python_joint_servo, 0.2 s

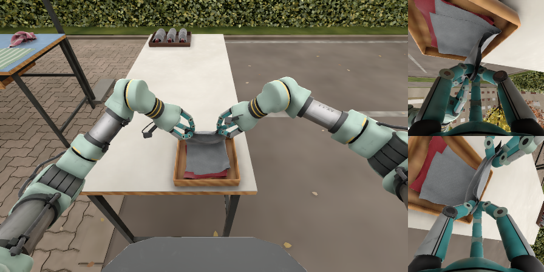R joints 71 35 -72 92 -117 69 -153, 600 -63 962, 28 57 -77, 94 0 34, 0, tips 0 -8 148, 6 6 148, -5 6 148. L joints 54 23 -39 92 -145 100 69, 597 52 961, 27 -57 -78, 64 71 -30, 0, tips 0 5 148, 11 -6 146, -5 -4 148. Torso joints 386. Base. Head 0 45. Camera 109 0 1423, 70 0 -71, 0 -100 0
right.servo_j([1.247, 0.612, -1.252, 1.612, -2.040, 1.207, -2.674])
right.gripper.move(0.000)
right.move_thumb(0.000, -0.008, 0.148)
right.move_index(0.006, 0.006, 0.148)
right.move_middle(-0.005, 0.006, 0.148)
left.servo_j([0.937, 0.402, -0.687, 1.613, -2.530, 1.740, 1.211])
left.gripper.move(0.000)
left.move_thumb(0.000, 0.005, 0.148)
left.move_index(0.011, -0.006, 0.146)
left.move_middle(-0.005, -0.004, 0.148)
torso.move(0.386)
base.move(0.000, 0.000, 0.000)
head.move(0.002, 0.784)

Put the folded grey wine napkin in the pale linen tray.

right.servo_j([1.220, 0.637, -1.262, 1.687, -2.100, 1.183, -2.602])
right.gripper.move(0.010)
right.move_thumb(0.000, 0.010, 0.138)
right.move_index(-0.012, -0.008, 0.134)
right.move_middle(0.013, -0.007, 0.134)
left.servo_j([0.888, 0.411, -0.678, 1.683, -2.576, 1.740, 1.239])
left.gripper.move(0.009)
left.move_thumb(0.000, -0.011, 0.138)
left.move_index(-0.008, 0.004, 0.136)
left.move_middle(0.016, 0.009, 0.133)
head.move(0.003, 0.784)
